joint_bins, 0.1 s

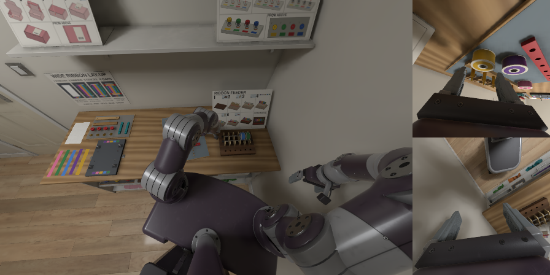R joints 31 -13 47 115 0 32 -31, 276 -319 308, 0 0 -100, 0 100 0, 94. L joints -6 56 57 43 -77 39 142, 521 275 65, 25 59 -77, -92 39 0, 66. Torso joints 853. Base. Head 21 59. Camera 5 24 913, 48 18 -86, 36 -93 0

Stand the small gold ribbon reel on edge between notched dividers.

128 128 128 128 128 128 128 255 128 135 126 124 128 128 128 180 128 128 128 128 128 128
